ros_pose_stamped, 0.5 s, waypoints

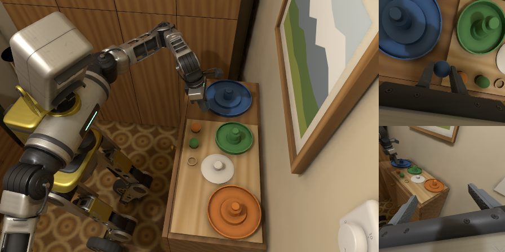R 352 -382 286, 66 71 -25, 73 -53 42, 110. L 411 261 83, 30 4 -95, 14 -99 0, 33. Base. Camera 522 -406 881, -14 57 -81, 97 26 1
right_pose: {position: {x: 0.3523, y: -0.3820, z: 0.2859}, orientation: {x: -0.637, y: -0.471, z: -0.601, w: 0.112}}
right_gripper: {position: 0.1100}
left_pose: {position: {x: 0.4112, y: 0.2607, z: 0.0834}, orientation: {x: -0.986, y: -0.068, z: -0.151, w: 0.008}}
left_gripper: {position: 0.0335}
base: {forward: 0.0000, left: 0.0000, turn_left: 0.000}

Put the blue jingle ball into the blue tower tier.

right_pose: {position: {x: 0.3524, y: -0.3820, z: 0.2858}, orientation: {x: -0.637, y: -0.471, z: -0.600, w: 0.111}}
left_pose: {position: {x: 0.4088, y: 0.3585, z: 0.0496}, orientation: {x: -0.972, y: -0.179, z: -0.148, w: 0.029}}
left_gripper: {position: 0.0000}
base: {forward: 0.0001, left: 0.0000, turn_left: 0.000}
